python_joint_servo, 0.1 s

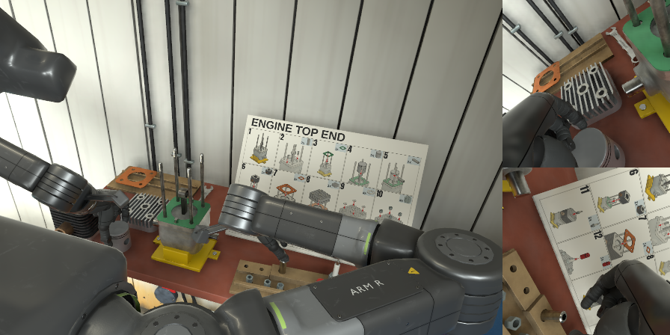R joints 102 55 -101 132 40 -89 55, 470 -246 89, 13 -48 -86, 96 27 0, 15, tips 15 25 124, 16 68 125, 7 43 74, -10 40 66, -21 39 60. L joints 108 43 -114 134 42 -80 109, 439 137 49, 5 -4 -100, -99 -13 -5, 44, tips 16 -6 125, 15 -87 126, 6 -43 74, -10 -41 66, -22 -39 59. Torso joints 188. Base. Camera -107 -326 633, 82 23 -52, 30 -95 5
right.servo_j([1.779, 0.957, -1.759, 2.302, 0.691, -1.548, 0.958])
right.gripper.move(0.015)
right.move_thumb(0.015, 0.025, 0.124)
right.move_index(0.016, 0.068, 0.125)
right.move_middle(0.007, 0.043, 0.074)
right.move_ring(-0.010, 0.040, 0.066)
right.move_little(-0.021, 0.039, 0.060)
left.servo_j([1.882, 0.751, -1.986, 2.337, 0.729, -1.400, 1.902])
left.gripper.move(0.044)
left.move_thumb(0.016, -0.006, 0.125)
left.move_index(0.015, -0.087, 0.126)
left.move_middle(0.006, -0.043, 0.074)
left.move_ring(-0.010, -0.041, 0.066)
left.move_little(-0.022, -0.039, 0.059)
torso.move(0.188)
base.move(0.000, 0.000, 0.000)

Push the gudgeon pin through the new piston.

right.servo_j([1.778, 0.957, -1.759, 2.301, 0.691, -1.547, 0.958])
right.move_index(0.015, 0.068, 0.125)
left.servo_j([1.894, 0.827, -1.999, 2.366, 0.675, -1.283, 1.784])
left.move_thumb(0.015, -0.006, 0.125)
left.move_middle(0.006, -0.044, 0.074)
left.move_ring(-0.010, -0.041, 0.065)
left.move_little(-0.021, -0.039, 0.059)
